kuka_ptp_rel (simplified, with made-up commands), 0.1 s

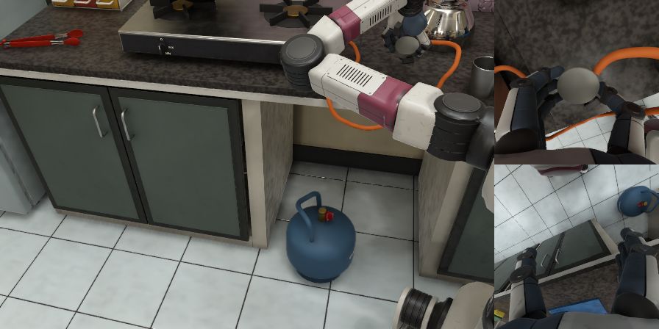R joints 170 6 82 108 -49 -76 4, 456 69 932, 0 0 -100, 0 100 0, 126, tips 0 -75 145, 23 74 147, 0 74 147, -23 74 147. L joints 124 86 113 114 -97 -89 106, 624 480 899, 42 7 -91, -16 -98 -15, 57, tips 0 40 145, 23 -28 146, 0 -34 146, -23 -25 147. Torso joints 20. Camera -555 130 1527, 59 46 -66, 58 -81 -6

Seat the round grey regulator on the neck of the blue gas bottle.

L: PTP_REL {A1 1.15, A2 2.20, A3 0.73, A4 1.55, A5 1.24, A6 -1.27, A7 3.51}
L: GRIP(41.6)
